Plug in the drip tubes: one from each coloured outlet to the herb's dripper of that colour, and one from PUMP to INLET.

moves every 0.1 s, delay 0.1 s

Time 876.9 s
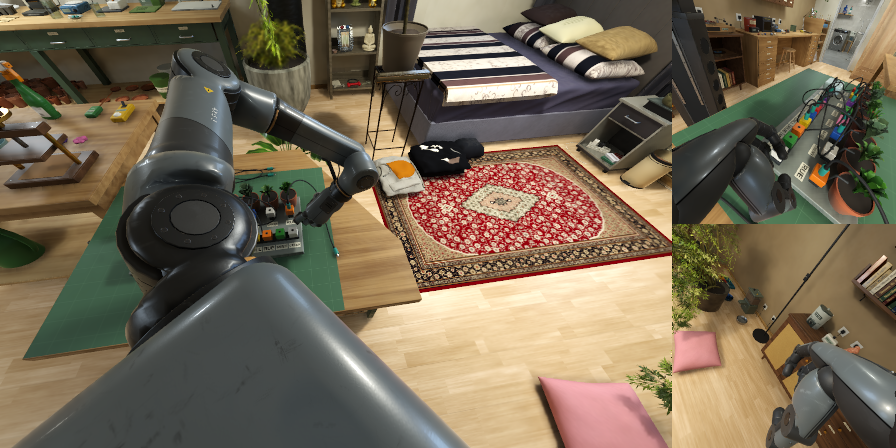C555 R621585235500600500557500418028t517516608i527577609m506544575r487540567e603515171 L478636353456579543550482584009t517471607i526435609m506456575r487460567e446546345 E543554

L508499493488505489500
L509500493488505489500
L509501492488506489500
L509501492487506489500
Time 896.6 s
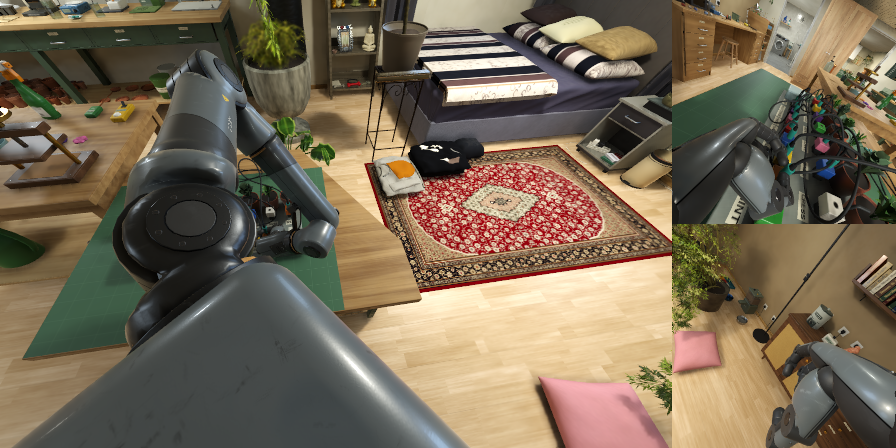C555 R621585235500600500557500418028t517516608i527577609m506544575r487540567e603515172 L447644342460551576581482555001t515468609i525446608m506455563r486457556e449548346 E543554

hold
hold
L500500501
L500499501
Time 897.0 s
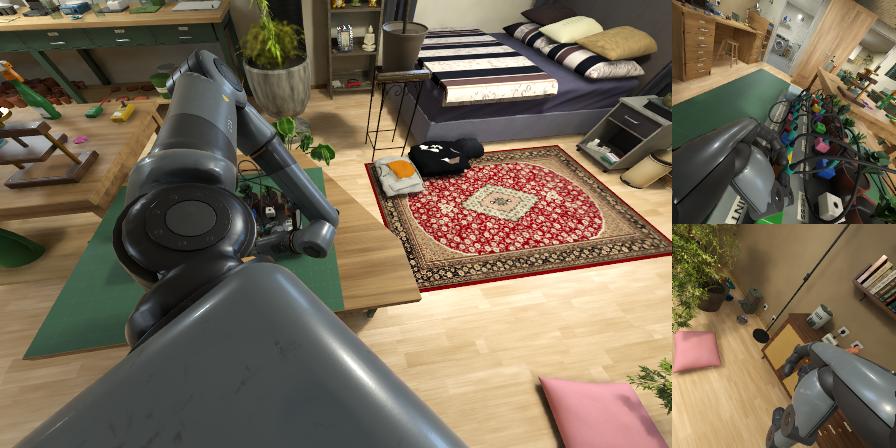C555 R621585235500600500557500418028t517516608i527577609m506544575r487540567e603515172 L447644342460551576581482555001t515468609i525446608m506455563r486457556e449548346 E543554

L499499501
Lt506480488i499515489
Li499515490
Lt506481489i499514491
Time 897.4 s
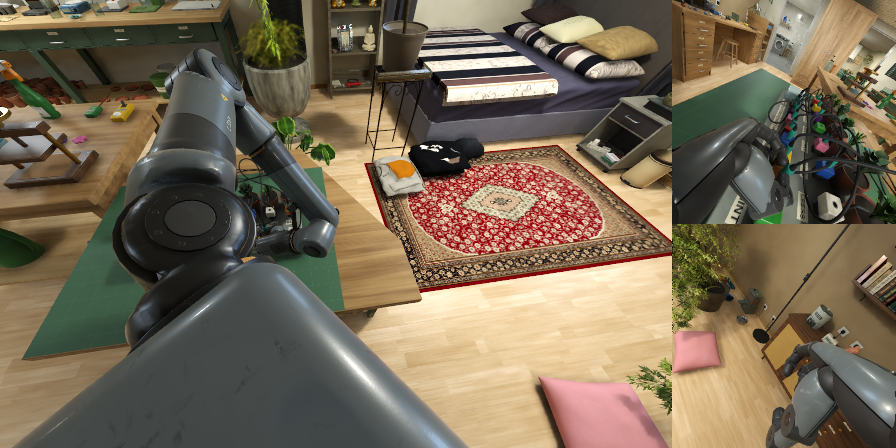C555 R621585235500600500557500418028t517516608i527577609m506544575r487540567e603515171 L447643342460551576581482555000t515468609i525446608m506455563r486457556e449547346 E543554

Lt505485492i499510494m500500499
Lt505488494i500508495
hold
Lm500500501
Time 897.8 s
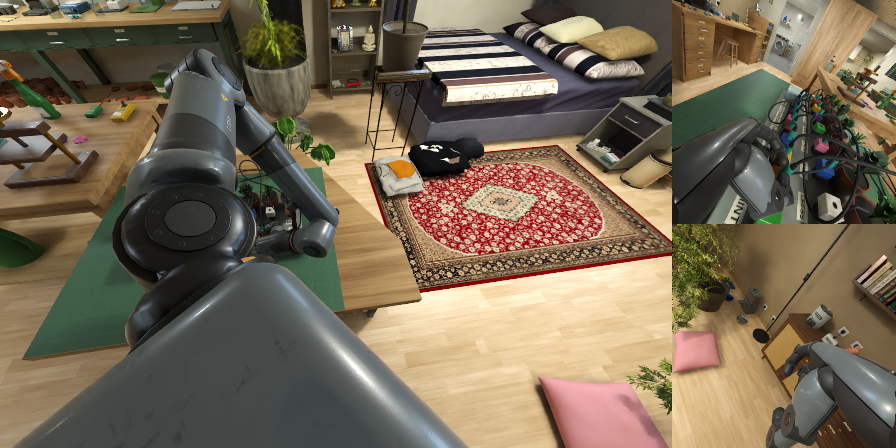C555 R621585235500600500557500418028t517516608i527577609m506544575r487540567e603515171 L447643341460551576581482555001t516468609i525446608m506455562r486457556e449547346 E543554

L500501500t504490494i500507496
L501501499t504490495i500506497
L501502498t503491495
L501503498t503492496i500505497
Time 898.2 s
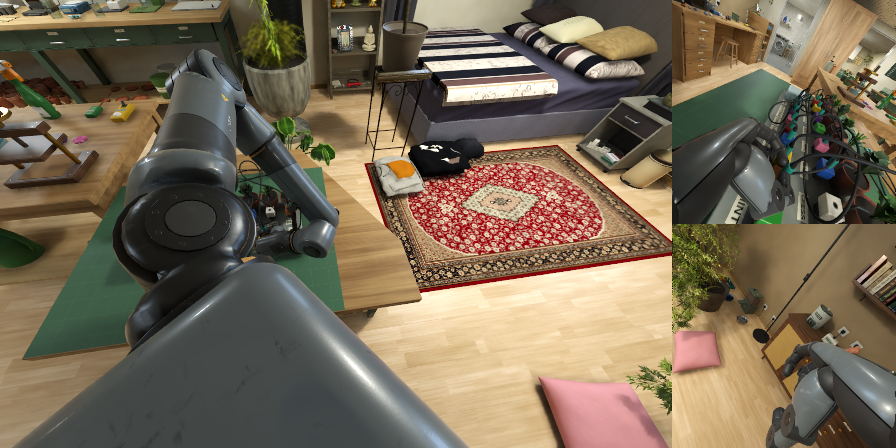C555 R621585235500600500557500418028t517516608i527577609m506544575r487540567e603515171 L447643341460551576581482555001t517468609i525445608m506455563r486457556e449548346 E543554

Lt502490495i500506496
Lt501489495i499507496
Lt501488494i499508495
Lt501487494i499509495
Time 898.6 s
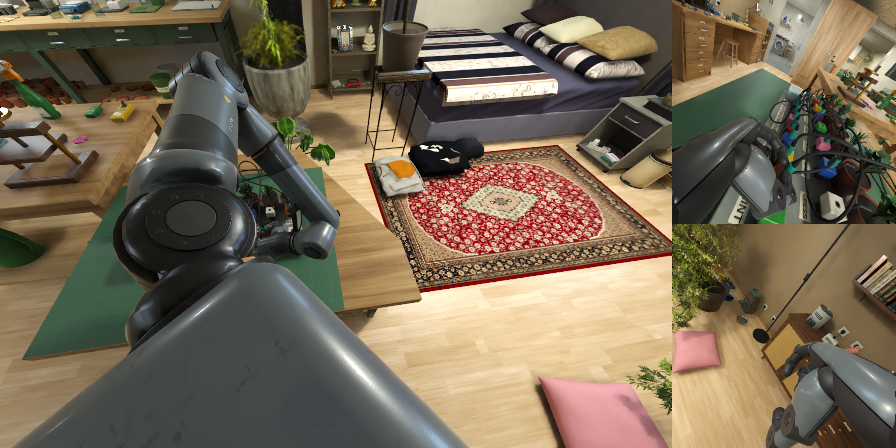C555 R621585235500600500557500418028t517516608i527577609m506544575r487540567e603515171 L448644341460551576581482555001t519468609i525445608m506455563r486457556e450548346 E543554

L500500500t501486493i499510494
hold
hold
hold
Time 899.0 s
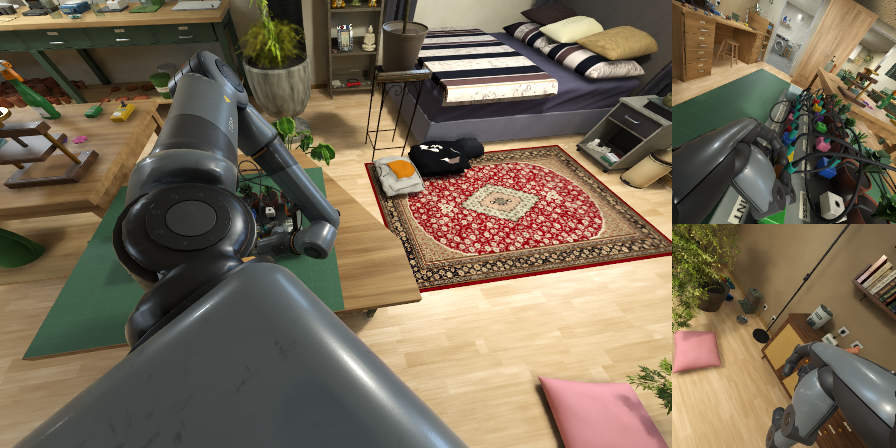C555 R621585235500600500557500418028t517516608i527577609m506544575r487540567e603515171 L448644341460551576581482555001t518467609i525445608m506455563r486457556e450548346 E543554

L500500500
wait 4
Lt501493497i500505498
L500501500t500501500i500500501
Li500499500
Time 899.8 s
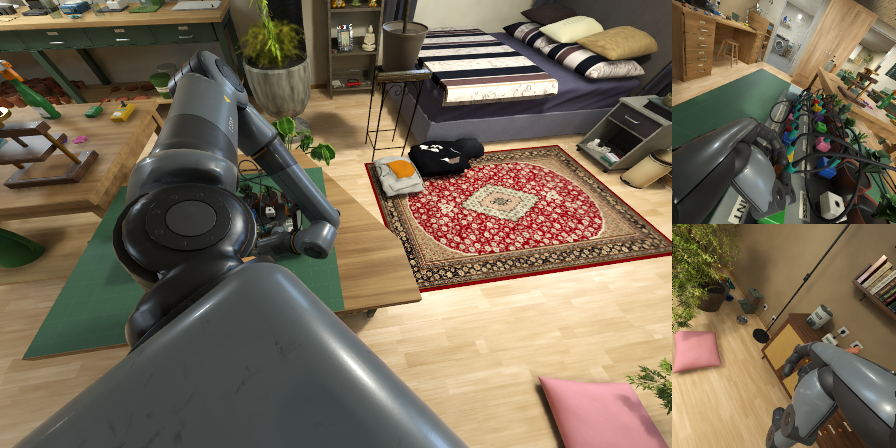C555 R621585235500600500557500418028t517516608i527577609m506544575r487540567e603515171 L448644341460551576581482555001t518467609i525445608m506455563r486457556e450548346 E543554

Lt500502500i500498500
Lt500503500i500497500
L499500501t500504500i500495500m500500501r500501501
L499498502500498498500t500501499i501495500m500501505r500501505
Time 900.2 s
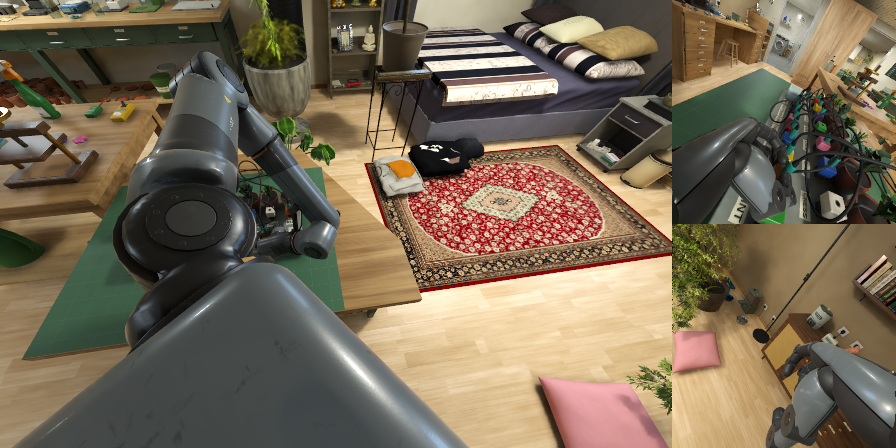C555 R621585235500600500557500418028t517516608i527577609m506544575r487540567e603515171 L448644341460551576581482555005t518470608i525442609m506455563r486457556e450548346 E543554

L499497504500496496500m500502507r500501506
L499497505500496495500i500498500m500501508r500501505
L498497505500496496500m500500506r500501505
L499498503t499499500m500499504r500501504
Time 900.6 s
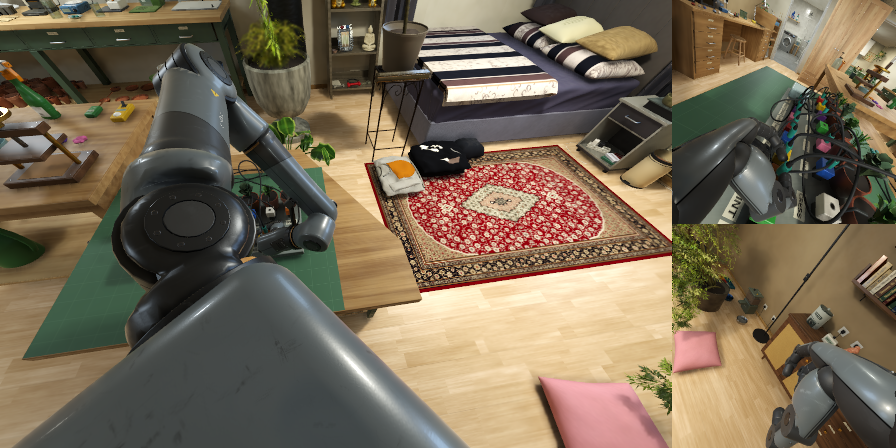C555 R621585235500600500557500418028t517516608i527577609m506544575r487540567e603515171 L447643343458554573577478560006t518470608i525438609m506457572r487459563e445545344 E543554

L500499501500499499500r500501504
L500500501r500501502
Lm500500501
L500500500
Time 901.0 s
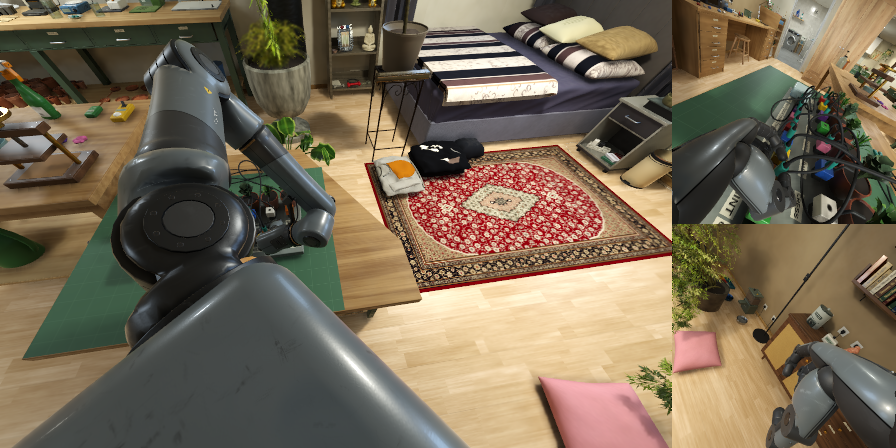C555 R621585235500600500557500418028t517516608i527577609m506544575r487540567e603515171 L447643343458554573576477561006t517469608i525438609m506456574r487460567e444544344 E543554

L500499500
L500498499
hold
L500499500
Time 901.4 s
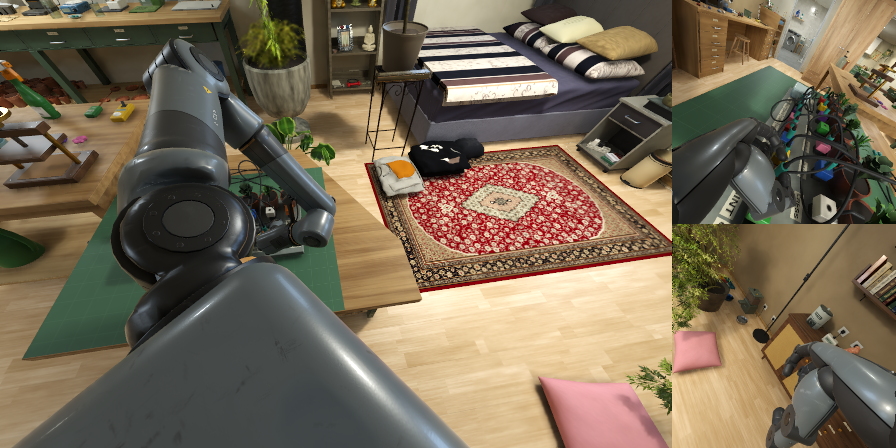C555 R621585235500600500557500418028t517516608i527577609m506544575r487540567e603515171 L447642343458554573576477561006t517469608i525438609m506456575r487460567e444544344 E543554

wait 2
Lt500498500i500502500
Lt500495500i499505500
hold
Lt500501500i499505500
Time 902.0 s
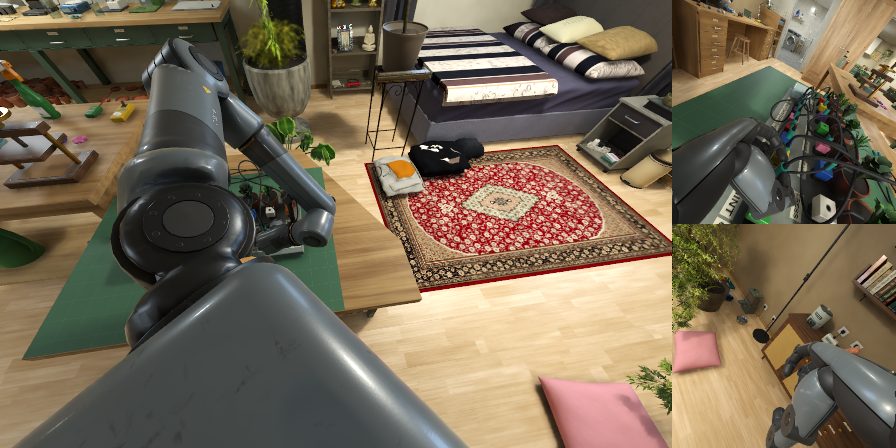C555 R621585235500600500557500418028t517516608i527577609m506544575r487540567e603515171 L447642343458554573576477561002t517467608i525441609m506456575r487460567e444544344 E543554

Lt501499499i500502499
Lt501494497i499505497m500500498r500500498
Lt502488494i499508494m500500497r500500497
Lt502488494i499509494m500500497r500500497
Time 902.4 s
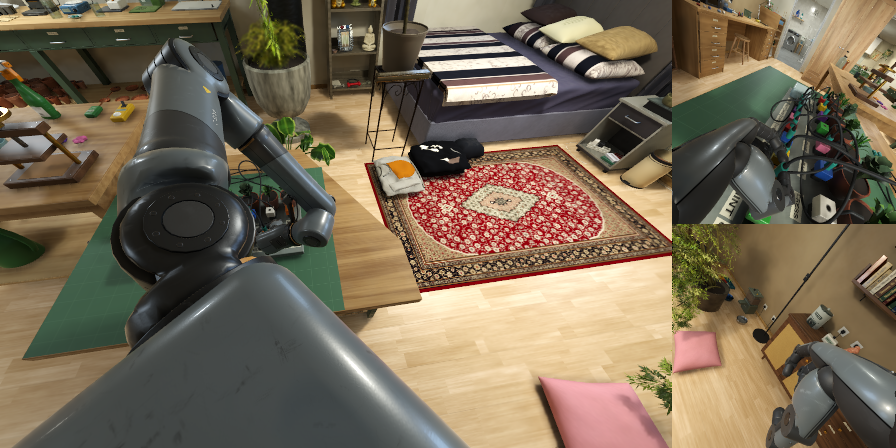C555 R621585235500600500557500418028t517516608i527577609m506544575r487540567e603515171 L447642343458554573576477561000t517466607i525443608m506456574r487460565e444544344 E543554

Lt502488495i499510495m500500497r500500497
Lm500500497r500500497
Lm500500497r500500497
Lm500500497r500500497
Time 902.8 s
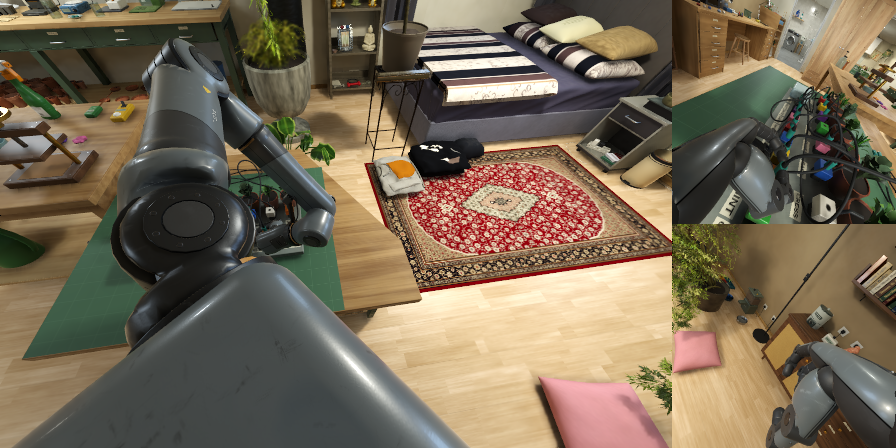C555 R621585235500600500557500418028t517516608i527577609m506544575r487540567e603515171 L447642343458554573576477561000t517465607i525444608m506456569r487460561e444544344 E543554

hold
Li499510494m500500497r500499497
hold
Lm500500497
L500500499m500499498r500499499
L501501498
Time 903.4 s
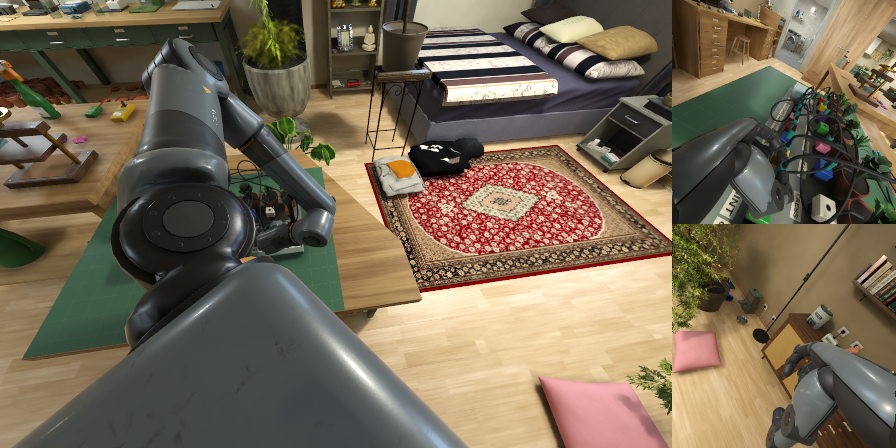C555 R621585235500600500557500418028t517516608i527577609m506544575r487540567e603515171 L447642343458554573576477561000t517465607i525444608m506456564r487459557e444544344 E543554

L502501498
hold
hold
hold
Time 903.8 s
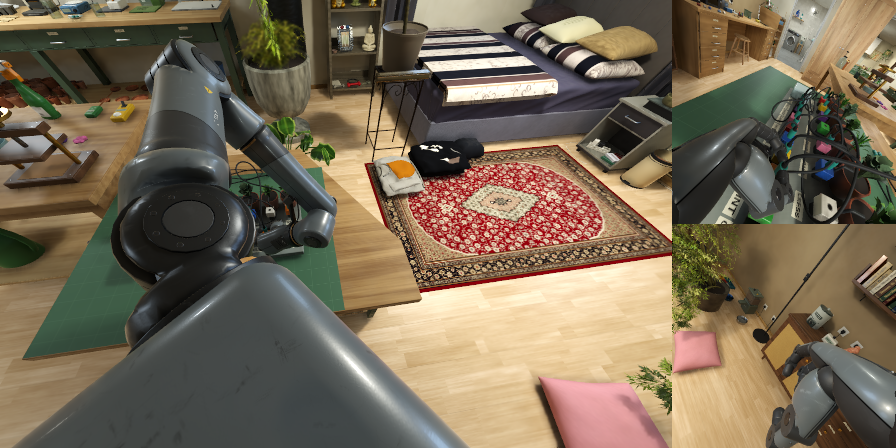C555 R621585235500600500557500418028t517516608i527577609m506544575r487540567e603515171 L448642343458554573576477561000t517465607i525444608m506455564r487458557e444544344 E543554

hold
hold
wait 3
Lt504482490i499516489
L501501500t506474484i498523482
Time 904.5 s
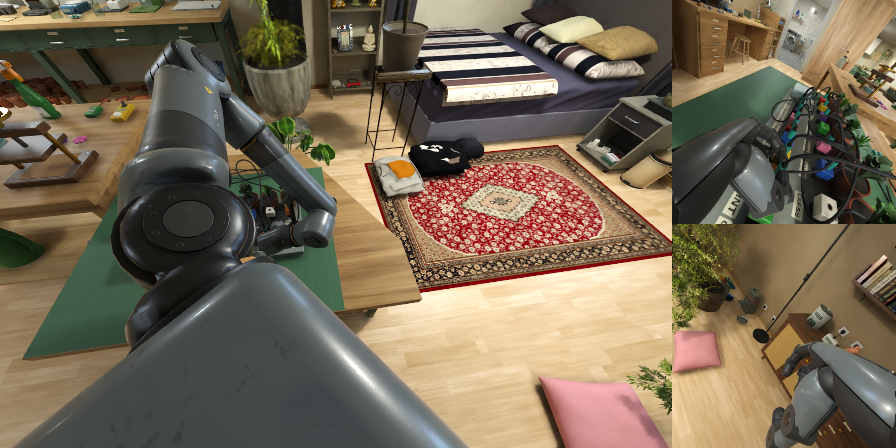C555 R621585235500600500557500418028t517516608i527577609m506544575r487540567e603515171 L448642343458554573576477561000t517465607i525444608m506455564r487458557e444544344 E543554

Lt506474483r500499500
Lt507473483i498524481
L500504499t508474484
L499507498
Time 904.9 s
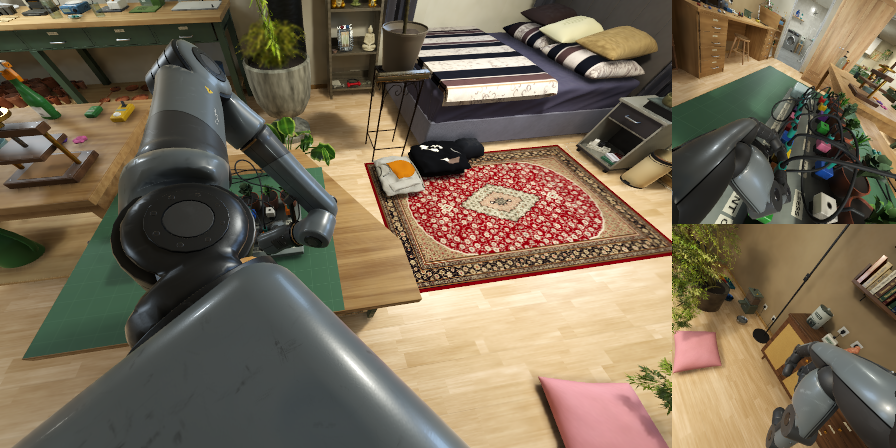C555 R621585235500600500557500418028t517516608i527577609m506544575r487540567e603515171 L448642343458554573576477561000t514464606i525445608m506455564r486457557e445544344 E543554

L499510497
L499513497
L499514497
L499516497
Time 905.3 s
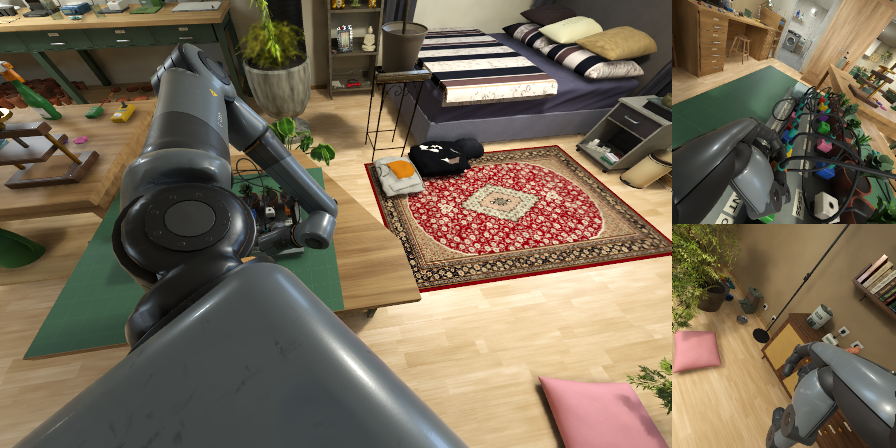C555 R621586235500600500557501418028t517516608i527577609m506544575r487540567e603515172 L448644343458553573576477561000t514464605i525446607m506455564r486457557e445546346 E543554

hold
hold
hold
hold
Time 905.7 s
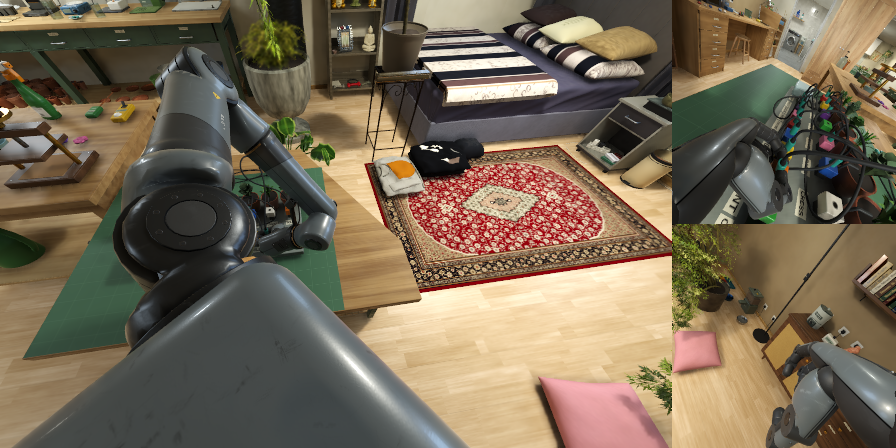C555 R621586235500600500557500418028t517516608i527577609m506544575r487540567e603515172 L447645343458554573576477561000t516464605i525446608m506455564r486457557e446547345 E543554

L500502499
L499495501
L499495501
hold
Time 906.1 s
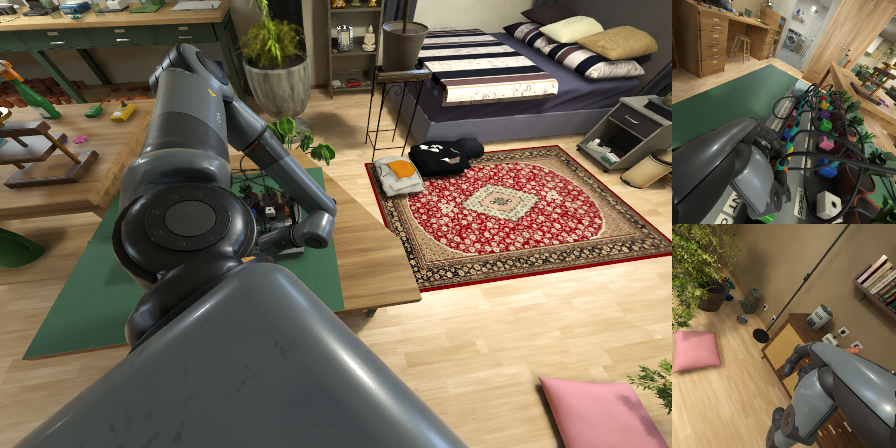C555 R621585235500600500557500418028t517516608i527577609m506544575r487540567e603515171 L448644343459555572576477561000t513463605i525446608m506455564r486457557e444545344 E543554

hold
L498498498
hold
hold
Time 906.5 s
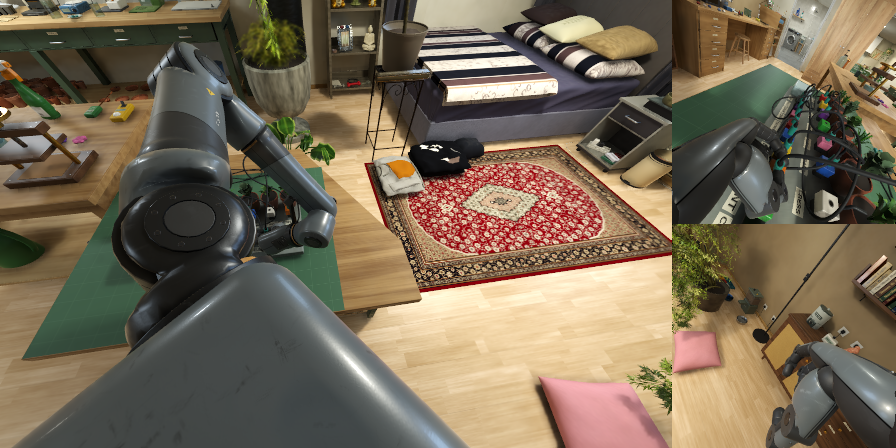C555 R621585235500600500557500418028t517516608i527577609m506544575r487540567e603515171 L448644343459555573576477561000t512462605i525446608m506455564r486457557e444545344 E543554

hold
hold
hold
hold
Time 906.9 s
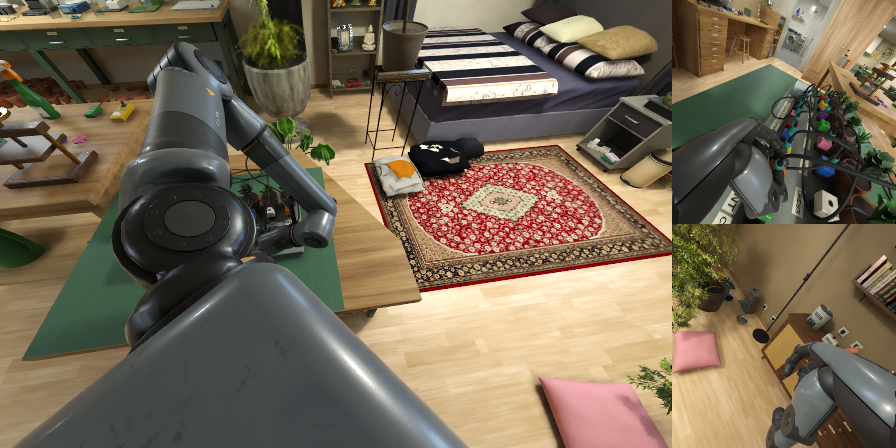C555 R621585235500600500557500418028t517516608i527577609m506544575r487540567e603515171 L448644343459554573576477561000t512461604i525446608m506455564r486457557e444545344 E543554

hold
hold
hold
hold
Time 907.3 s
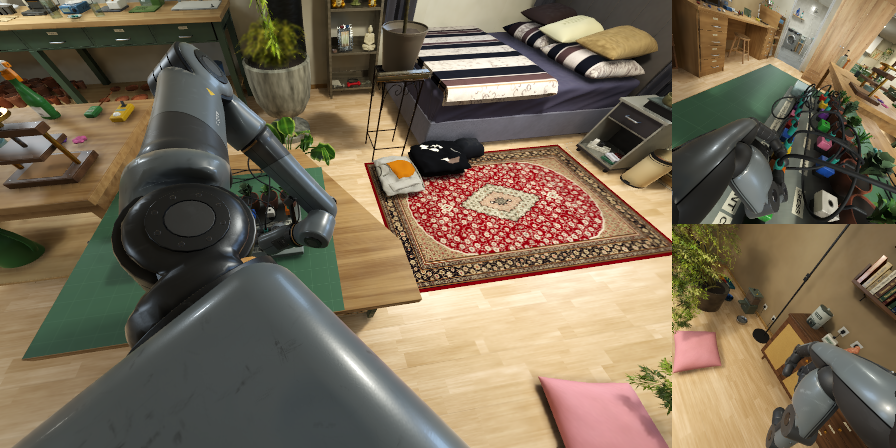C555 R621585235500600500557500418028t517516608i527577609m506544575r487540567e603515171 L448644343459554573576477561000t512461604i525446608m506455564r486457557e444545344 E543554

hold
hold
hold
hold
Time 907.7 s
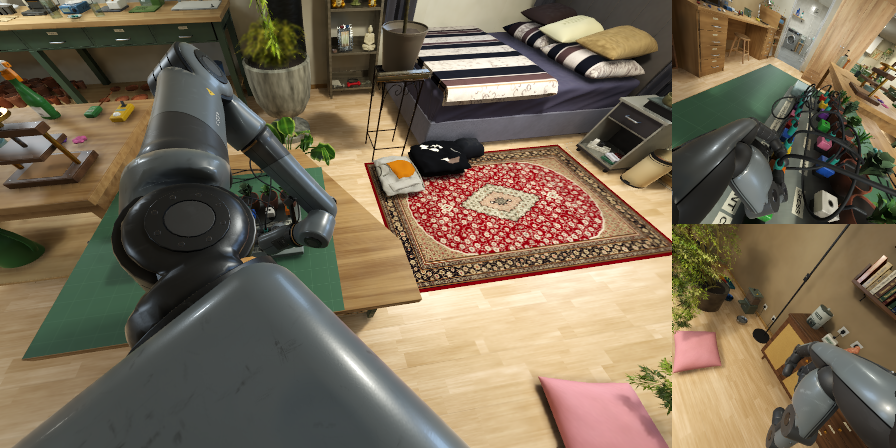C555 R621585235500600500557500418028t517516608i527577609m506544575r487540567e603515171 L448644343459554573576477561000t512461604i525446608m506455564r486457557e444545344 E543554

hold
hold
hold
hold
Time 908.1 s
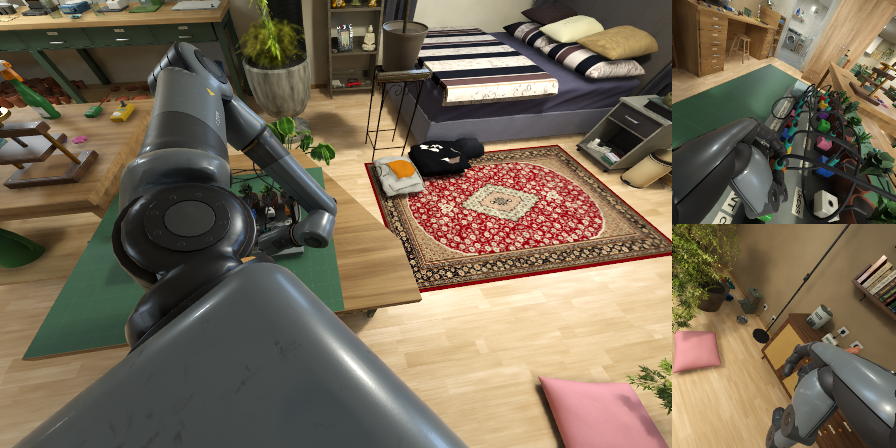C555 R621585235500600500557500418028t517516608i527577609m506544575r487540567e603515171 L448644343459554573576477561000t512461604i525446608m506455564r486457557e444545344 E543554

hold
Lt512476486i498523480
hold
hold
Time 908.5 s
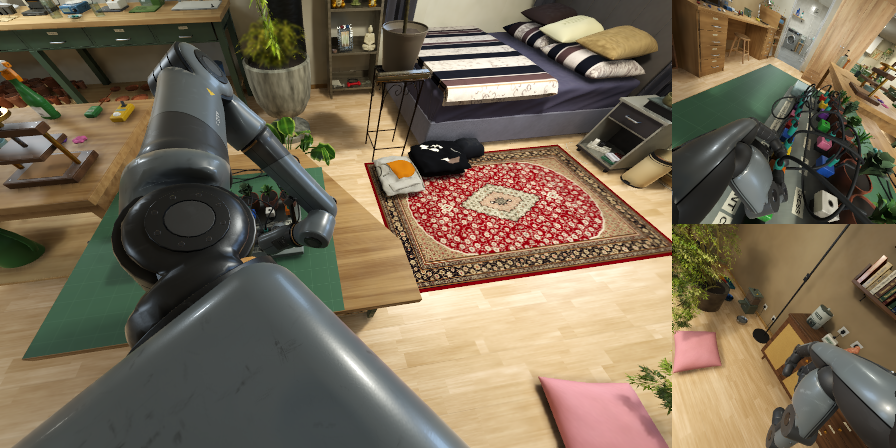C555 R621585235500600500557500418028t517516608i527577609m506544575r487540567e603515171 L448644343459554573576477561000t512462605i525446608m506455564r486457557e444545344 E543554

hold
hold
hold
hold
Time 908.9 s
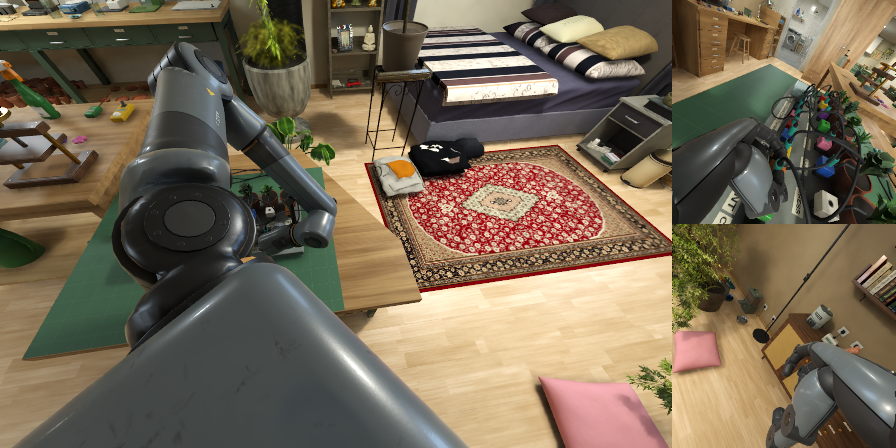C555 R621585235500600500557500418028t517516608i527577609m506544575r487540567e603515171 L448644343459554573576477561000t512462605i525447608m506455564r486457557e444545344 E543554

hold
hold
hold
hold
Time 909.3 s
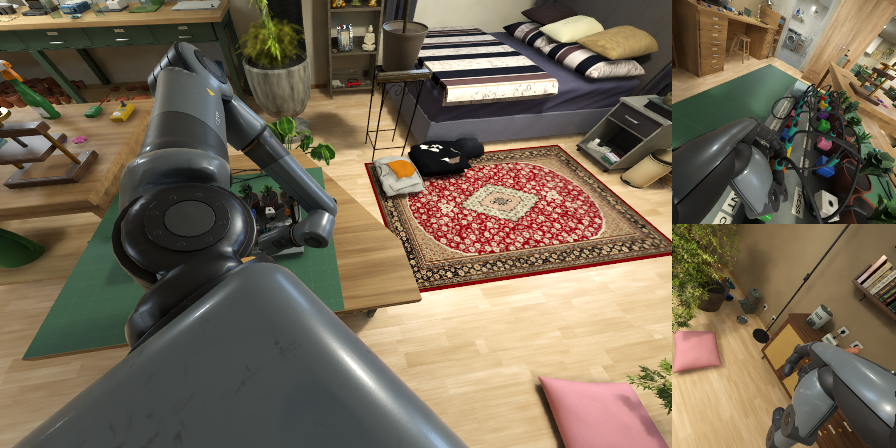C555 R621585235500600500557500418028t517516608i527577609m506544575r487540567e603515171 L448644343459554573576477561000t512462605i525447608m506455564r486457557e444545344 E543554

Lt513476486i498523479
hold
hold
hold
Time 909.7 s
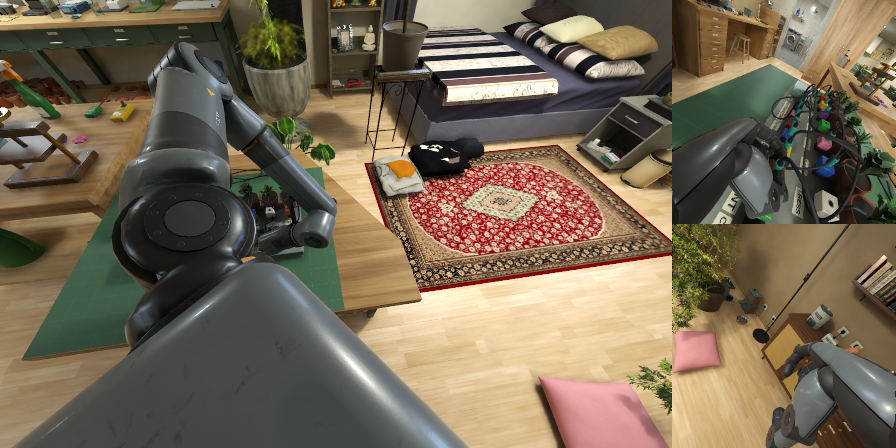C555 R621585235500600500557500418028t517516608i527577609m506544575r487540567e603515171 L448644343459554573576477561000t512462605i525446608m506455564r486457557e445545344 E543554

hold
hold
hold
L498500500t513479488i499520482m500500499r500500499
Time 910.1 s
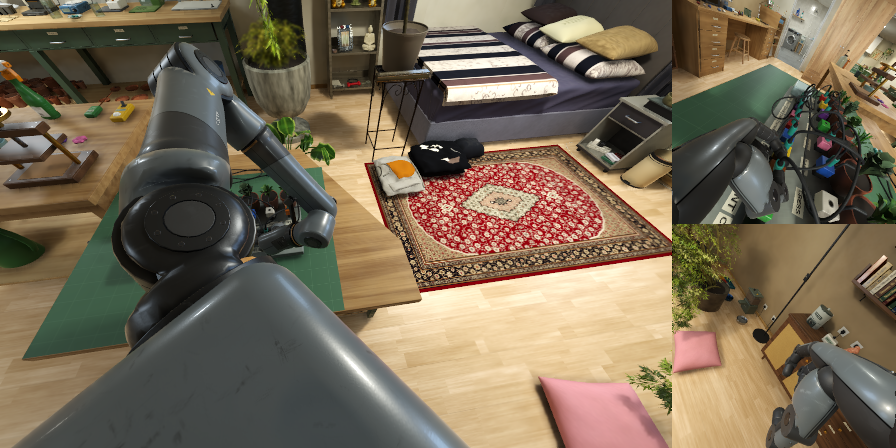C555 R621585235500600500557500418028t517516608i527577609m506544575r487540567e603515171 L448644343459554573576477561000t512462605i525446608m506455564r486457557e445545344 E543554

L498501502499500500500t512483491i499517485
L497501502t511487495i499514489
L496501502t510491498i499511492m500500499
L496502502t507493499i499509494
